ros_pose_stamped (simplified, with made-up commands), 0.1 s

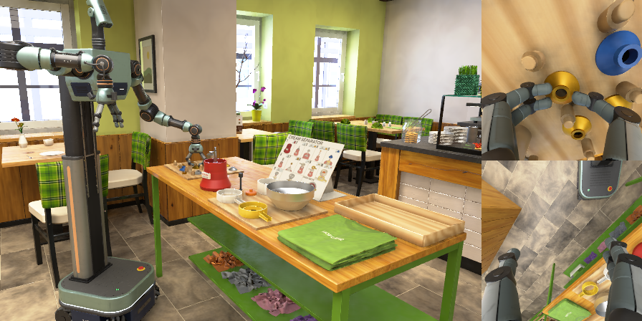R 391 -430 388, 0 0 -100, 0 100 0, 126, tips 0 -75 146, 12 74 147, -12 74 147. L 366 477 25, 0 0 -100, -95 -30 0, 26, tips 0 23 129, 12 -21 130, -12 -21 131. Base. Camera 1304 -1661 562, -28 94 -21, 96 29 0
right_pose: {position: {x: 0.3915, y: -0.4303, z: 0.3878}, orientation: {x: 0.000, y: -1.000, z: 0.000, w: 0.002}}
right_gripper: {position: 0.1261}
right_thumb: {thumb_x: 0.0000, thumb_y: -0.0749, thumb_z: 0.1456}
right_index: {index_x: 0.0115, index_y: 0.0736, index_z: 0.1467}
right_middle: {middle_x: -0.0115, middle_y: 0.0736, middle_z: 0.1467}
left_pose: {position: {x: 0.3656, y: 0.4772, z: 0.0255}, orientation: {x: 0.807, y: -0.591, z: -0.001, w: 0.001}}
left_gripper: {position: 0.0264}
left_thumb: {thumb_x: 0.0000, thumb_y: 0.0226, thumb_z: 0.1291}
left_index: {index_x: 0.0115, index_y: -0.0209, index_z: 0.1304}
left_middle: {middle_x: -0.0115, middle_y: -0.0209, middle_z: 0.1307}
base: {forward: 0.0000, left: 0.0000, turn_left: 0.000}

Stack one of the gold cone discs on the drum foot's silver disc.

right_pose: {position: {x: 0.3914, y: -0.4303, z: 0.3877}, orientation: {x: 0.000, y: -1.000, z: 0.000, w: 0.001}}
left_pose: {position: {x: 0.3661, y: 0.4765, z: 0.0252}, orientation: {x: 0.807, y: -0.591, z: -0.001, w: 0.001}}
left_gripper: {position: 0.0202}
left_thumb: {thumb_x: 0.0000, thumb_y: 0.0176, thumb_z: 0.1291}
left_index: {index_x: 0.0115, index_y: -0.0179, index_z: 0.1304}
left_middle: {middle_x: -0.0115, middle_y: -0.0174, middle_z: 0.1307}
